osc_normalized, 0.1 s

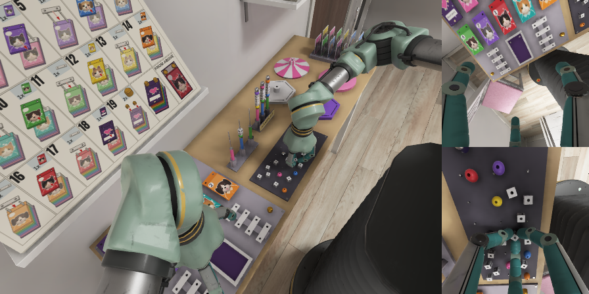R 428 -154 14, 0 0 -100, -84 55 0, 10, tips 0 -13 146, 11 6 146, -12 7 146. L 421 270 257, 0 0 -100, 0 -100 0, 142, tips 0 82 147, 71 -41 147, -71 -41 147. Camera 282 303 699, 45 -42 -79, -79 -59 -14

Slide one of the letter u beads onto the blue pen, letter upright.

[0.009, 0.004, 0.072, 0.000, 0.001, 0.029, 1.00, 0.000, 0.000, 0.000, 0.000, 0.000, 0.000, 0.000, 0.000, 0.000, 0.000, 0.000, 0.000, 0.000, 0.000, 0.000, -1.00, 0.000, 0.000, 0.000, 0.000, 0.000, 0.000, 0.000, 0.000, 0.000]
